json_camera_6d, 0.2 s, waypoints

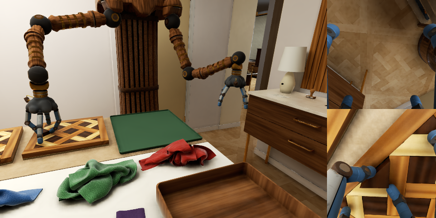R -606 110 951, -8 95 30, 92 -4 38, 36, tips 0 -28 178, 116 0 176, 0 28 178, -117 0 177. L 461 -48 1243, -1 95 32, -90 13 -41, 195, tips 0 110 179, 110 0 179, 0 -110 179, -110 0 179. Base. Camera 466, 1 -95 -32
{"right": {"position": [-0.606, 0.110, 0.951], "rotation": [-0.373, -0.304, 0.877, 0.924, -0.041, 0.379], "gripper": 0.036, "thumb": [0.000, -0.028, 0.178], "index": [0.116, 0.000, 0.176], "middle": [0.000, 0.028, 0.178], "ring": [-0.117, 0.000, 0.177]}, "left": {"position": [0.461, -0.048, 1.243], "rotation": [0.429, 0.295, -0.854, -0.903, 0.131, -0.409], "gripper": 0.195, "thumb": [0.000, 0.110, 0.179], "index": [0.110, 0.000, 0.179], "middle": [0.000, -0.110, 0.179], "ring": [-0.110, 0.000, 0.179]}, "base": [0.000, 0.000, 0.000]}

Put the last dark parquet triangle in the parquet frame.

{"right": {"position": [-0.608, 0.112, 0.950], "rotation": [-0.373, -0.302, 0.877, 0.927, -0.103, 0.360], "gripper": 0.022, "thumb": [0.000, -0.016, 0.173], "index": [0.117, 0.000, 0.176], "middle": [0.000, 0.011, 0.170], "ring": [-0.116, 0.000, 0.177]}, "left": {"position": [0.461, -0.048, 1.243], "rotation": [0.429, 0.294, -0.854, -0.903, 0.130, -0.409], "gripper": 0.195, "thumb": [0.000, 0.110, 0.179], "index": [0.110, 0.000, 0.179], "middle": [0.000, -0.110, 0.179], "ring": [-0.110, 0.000, 0.179]}, "base": [0.001, 0.001, 0.000]}
